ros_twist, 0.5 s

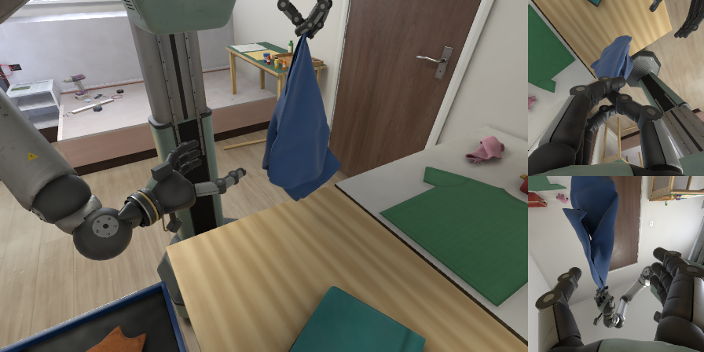R 465 -157 273, -29 96 -1, -96 -29 -1, 105, tips 0 -62 145, 23 61 147, 0 60 147, -23 60 147. L 478 49 504, 1 0 -100, -71 -70 -1, 0, tips 0 -3 140, 23 4 141, 0 -17 149, -23 4 142. Base. Camera 910 -364 594, -65 48 -59, 60 80 0

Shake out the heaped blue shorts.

right_twist: {linear: {x: 0.000, y: 0.000, z: 0.000}, angular: {x: 0.00, y: 0.00, z: 0.00}}
right_gripper: {position: 0.105}
right_thumb: {thumb_x: 0.000, thumb_y: 0.000, thumb_z: 0.000}
right_index: {index_x: 0.000, index_y: 0.000, index_z: 0.000}
right_middle: {middle_x: 0.000, middle_y: 0.000, middle_z: 0.000}
right_ring: {ring_x: 0.000, ring_y: 0.000, ring_z: 0.000}
left_twist: {linear: {x: 0.000, y: 0.000, z: 0.000}, angular: {x: 0.00, y: 0.00, z: 0.00}}
left_gripper: {position: 0.000}
left_thumb: {thumb_x: 0.000, thumb_y: 0.000, thumb_z: 0.000}
left_index: {index_x: 0.000, index_y: 0.000, index_z: 0.000}
left_middle: {middle_x: 0.000, middle_y: 0.000, middle_z: 0.000}
left_ring: {ring_x: 0.000, ring_y: 0.000, ring_z: 0.000}
cmd_vel: {linear: {x: 0.000, y: 0.000}, angular: {z: 0.000}}
